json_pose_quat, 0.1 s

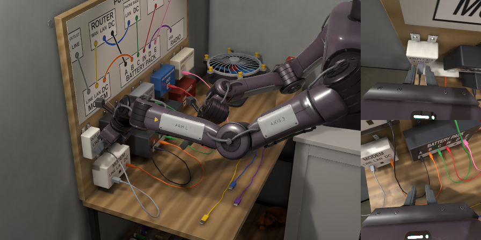R 543 -65 145, 51 -25 -82, -43 -90 0, 24. L 772 108 199, 57 -8 -82, -14 -99 -1, 24. Base. Camera 149 1329 1085, 25 -83 -50, -96 -28 -1
{"right": {"position": [0.543, -0.065, 0.145], "rotation": [0.067, 0.931, -0.210, 0.290], "gripper": 0.024}, "left": {"position": [0.772, 0.108, 0.199], "rotation": [0.018, 0.950, -0.069, 0.303], "gripper": 0.024}, "base": [0.000, 0.000, 0.000]}

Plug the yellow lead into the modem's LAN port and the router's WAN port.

{"right": {"position": [0.543, -0.065, 0.144], "rotation": [0.068, 0.931, -0.210, 0.290]}, "left": {"position": [0.771, 0.109, 0.199], "rotation": [0.018, 0.950, -0.068, 0.304], "gripper": 0.029}}
